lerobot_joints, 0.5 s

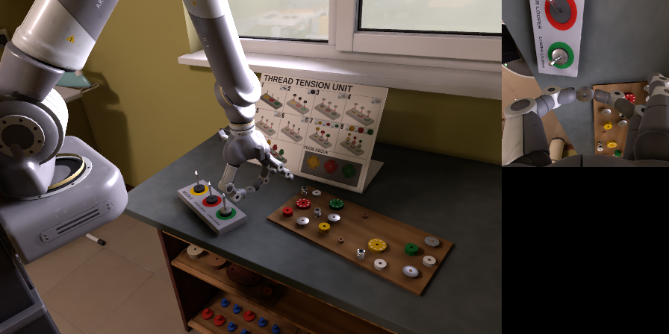R joints 23 35 18 127 -37 24 17, 472 -50 850, 1 -1 -100, 100 -4 1, 28, tips 0 -28 158, 30 111 168, 0 23 160, -30 114 166. Torso joints 800. Camera -31 -678 1406, 54 66 -51, 74 -67 -9
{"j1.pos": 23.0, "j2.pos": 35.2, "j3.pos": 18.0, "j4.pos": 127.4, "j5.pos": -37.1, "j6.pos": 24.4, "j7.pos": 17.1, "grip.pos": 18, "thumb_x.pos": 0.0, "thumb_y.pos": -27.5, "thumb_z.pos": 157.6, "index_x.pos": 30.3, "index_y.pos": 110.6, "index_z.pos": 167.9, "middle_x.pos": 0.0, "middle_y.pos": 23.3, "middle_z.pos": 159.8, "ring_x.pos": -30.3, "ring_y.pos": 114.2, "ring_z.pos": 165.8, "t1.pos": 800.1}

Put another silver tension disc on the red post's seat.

{"j1.pos": 8.3, "j2.pos": 30.9, "j3.pos": 19.0, "j4.pos": 133.3, "j5.pos": -35.5, "j6.pos": 22.9, "j7.pos": 34.8, "grip.pos": 9, "thumb_x.pos": 0.0, "thumb_y.pos": -25.7, "thumb_z.pos": 156.9, "index_x.pos": 30.3, "index_y.pos": 111.4, "index_z.pos": 167.2, "middle_x.pos": 0.0, "middle_y.pos": 20.4, "middle_z.pos": 158.8, "ring_x.pos": -30.3, "ring_y.pos": 114.3, "ring_z.pos": 165.6, "t1.pos": 800.6}
